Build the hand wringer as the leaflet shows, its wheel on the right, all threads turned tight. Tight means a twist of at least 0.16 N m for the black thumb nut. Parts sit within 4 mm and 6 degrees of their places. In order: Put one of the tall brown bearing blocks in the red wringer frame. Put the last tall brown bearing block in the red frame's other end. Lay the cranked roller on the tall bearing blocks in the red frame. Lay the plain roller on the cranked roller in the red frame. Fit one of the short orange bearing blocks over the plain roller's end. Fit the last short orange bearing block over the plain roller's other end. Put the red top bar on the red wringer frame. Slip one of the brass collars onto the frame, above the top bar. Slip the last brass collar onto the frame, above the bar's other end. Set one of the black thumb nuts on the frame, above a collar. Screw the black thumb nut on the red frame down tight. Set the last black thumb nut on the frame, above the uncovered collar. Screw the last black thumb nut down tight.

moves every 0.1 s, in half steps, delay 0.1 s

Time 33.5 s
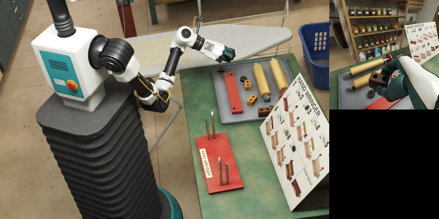C541 R525774637555577534567484428021t516529624i524565625m507565625r490542557l478541551e443785584

R460464454502506496500
R477478473
hold
hold
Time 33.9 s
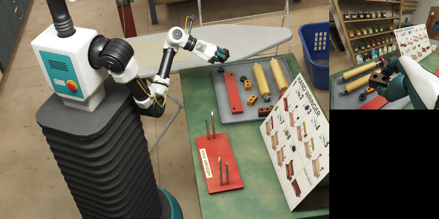C541 R520770631557576533565483426021t516529624i524565625m507565625r490542556l478541551e441787581

hold
hold
hold
R496498503
hold
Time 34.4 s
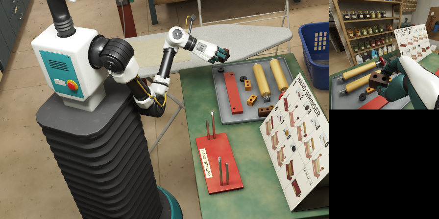C541 R520770631557576533565483426021t516529624i524565625m507565625r490542556l478541551e441787582

hold
hold
B500500499
B500500492
B500500479
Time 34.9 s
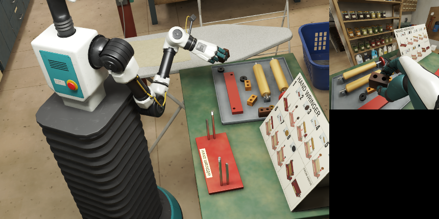C541 R520770630557576532564483425021t516529624i524565625m507565625r490542556l478541551e440787581

B500500464
B500501450
B500501439
B500501431
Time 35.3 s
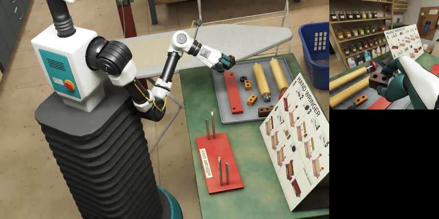C541 R526770611561576524554483417021t516529624i524565625m507565625r490542556l478541551e440787573

B499501426
B499501425
B500501427
B500500432
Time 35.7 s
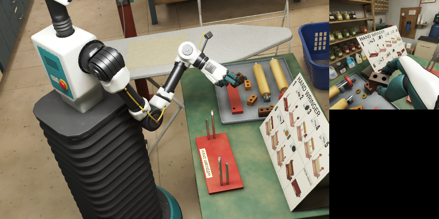C541 R528770579565576511535483408021t516529624i524565625m507565625r490542556l478541551e437787561

B500500440
B500500451
B500501465
B500501480
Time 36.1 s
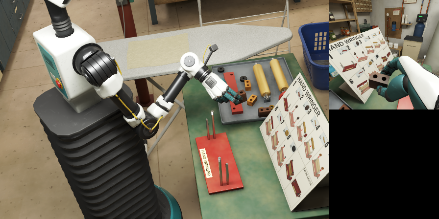C541 R526770557565576501521483404021t516529624i524565625m507565625r490542556l478541551e433787553

hold
hold
hold
hold
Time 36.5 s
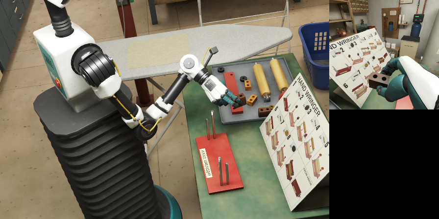C541 R526770556565576500520483403021t516529624i524565625m507565625r490542556l478541551e433787552

R498496500
hold
hold
R482496495496500500500
R465496488492500501500
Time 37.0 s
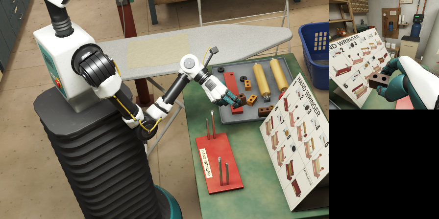C541 R526770556565576500520483403021t516529624i524565625m507565625r490542556l478541551e433787552

R443492480490502503500
R426486477492506505500
R414482480499512510500
R411480484505516512500
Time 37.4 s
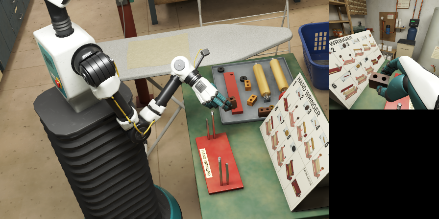C541 R512768551563578494517479404021t516529624i524565625m507565625r490542556l478541551e423789553

R419490487509518513500
R435502490509516511500
R459514493507510508500
R478520497
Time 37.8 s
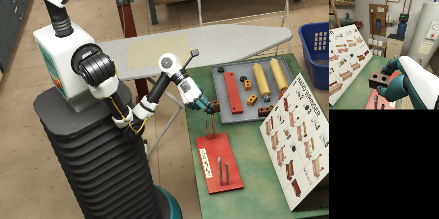C541 R499768549556582493508485401021t516529624i524565625m507565625r490542556l478541551e418789556

R490514501500502502500
R496504502
hold
hold
hold
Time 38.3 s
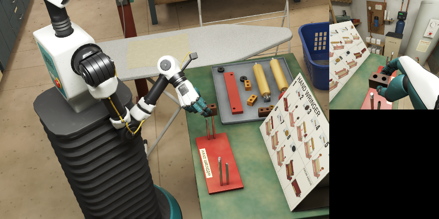C541 R498771548555583492508486401021t516529624i524565625m507565625r490542556l478541551e416790556

hold
R498498506
R499498508
hold
hold
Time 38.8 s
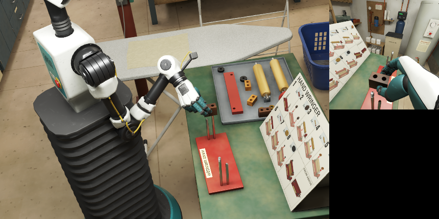C541 R498771549555583492508485401021t516529624i524565625m507565625r490542556l478541551e415789557

hold
hold
R502496502 B499501500
R506496504 B497502500
R512496503 B495503500
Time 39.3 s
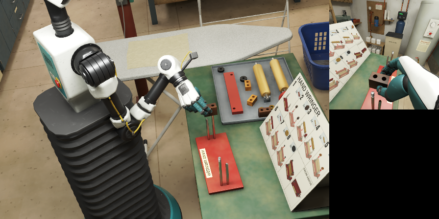C541 R498771549555583492508486401021t516529624i524565625m507565625r490542556l478541551e415789557

R514496503 B493505499
R518496503 B491506499
R522496504 B489507499
R526496504 B488508499
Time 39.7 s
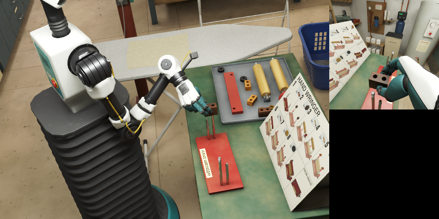C541 R498771549555583492508485401021t516529624i524565625m507565625r490542556l478541551e416789556

R530498502 B488509499
R532498502 B487509499
R534496504 B487508499
R532496504 B487508499
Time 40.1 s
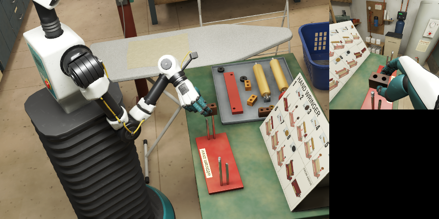C541 R498771549555583492507485401021t516529624i524565625m507565625r490542556l478541551e416788554

R530496504500498500500 B487508499
R528498504 B488508499
R524496504t502518495m498490497r500501500 B490507499
R520496502 B491506499
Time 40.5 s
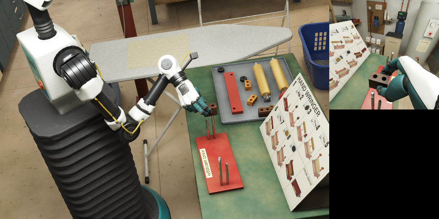C541 R498771549555583492508486401021t516529624i524565625m506565625r490543556l478541551e415787552

R518496503 B493505499
R512498503 B495504500
R508498503
hold
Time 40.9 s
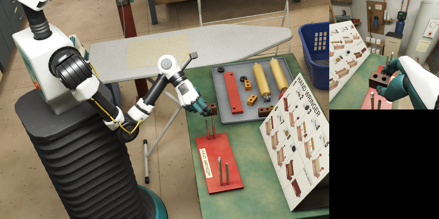C541 R498771549555583492508486401021t516529624i523566625m505564625r490543556l478541551e414786552

hold
hold
hold
hold
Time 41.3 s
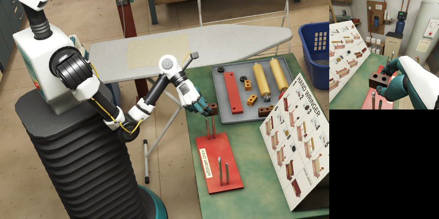C541 R498771549555583492508485401021t516529624i523566625m505564625r490543556l478541551e415786552

hold
R496496504
R497498508
R495498512500498500500t500519494
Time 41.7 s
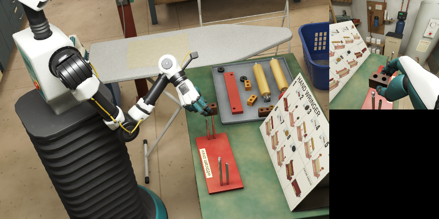C541 R498771550555583492508485401021t516529624i523566625m505564625r490543556l478541551e414786552

R495498514
R493498515500498502500
R495498512500498502500
R495498512
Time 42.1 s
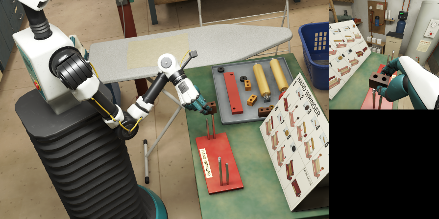C541 R497771552554584493509486401021t515529624i523565625m505564625r490543556l478541551e413786555

R495498512500498500500
R495502510
R496506506
R496508504
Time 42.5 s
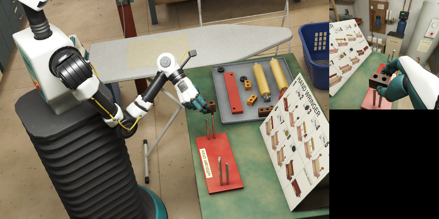C541 R497772554554584493510486402021t515529624i523565625m505564625r490543556l478541551e412786557

R496508502
R496508502
R498510502
R498510502
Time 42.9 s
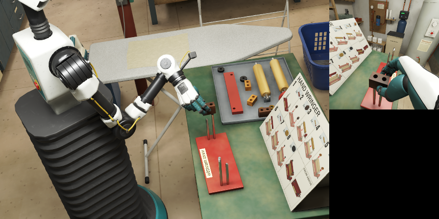C541 R497774554554584493510486402021t516529624i523565625m505564625r490543556l478541551e410787557

R498508500
R498508500
R498508502
R498510502
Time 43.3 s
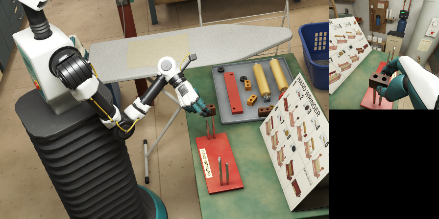C541 R497776554554584493510486402021t516529624i523565625m505564625r490543556l478541551e409787556

R498508502
R498506502
hold
Rt499518494m501491496
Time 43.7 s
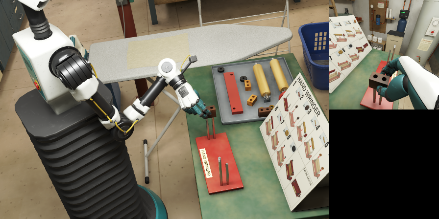C541 R497778554554584493510486402021t515529624i523565625m505564625r490543556l478541551e408787555

hold
hold
R498512502
R498528502
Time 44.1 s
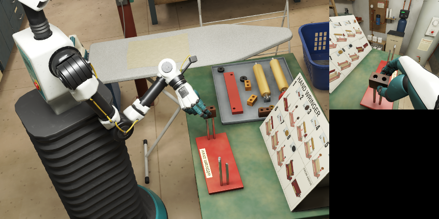C541 R497779554555584493510486402021t515529624i524565625m506565625r490543556l478541551e408787555

R496550502
R496562502
R496572502
R498576500
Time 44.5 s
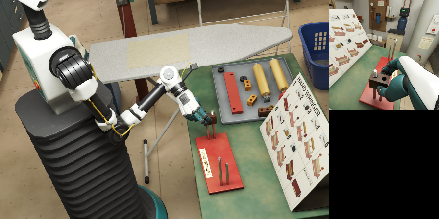C541 R497791554555584493510486402021t515529624i524566625m506565625r490543556l478541551e403789552

R498574500
R498572502
R496560502
R496548502
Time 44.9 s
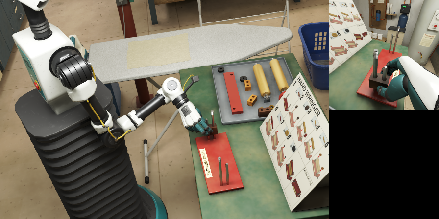C541 R497804554554584493510486402021t515529624i524566625m506565625r490543556l478541551e399790550

R498532502
R498522502
hold
Rt501518495m499489496
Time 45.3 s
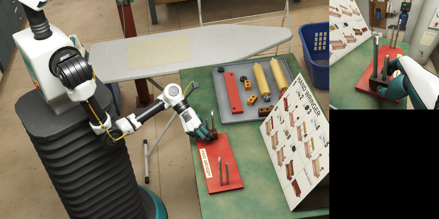C541 R497811554555584493510486402021t515529624i524566625m506565625r490543556l478541551e397790549

hold
hold
Rt500509498i500496499m500495498
R498498500t499500500i501500500m501500500
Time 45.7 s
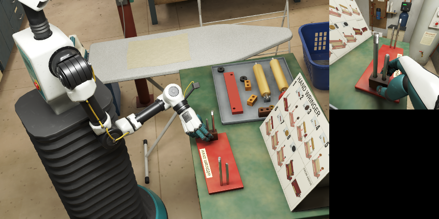C541 R497811554554584493510486402021t516529624i524566625m506565625r490543556l478541551e397790549

Rt500498500i500502500m500503500
Rt500496500i500504500m500504500
Rt500492499i499509500m500509500r500499502l500499501
Rt499492500r500500504l501497503
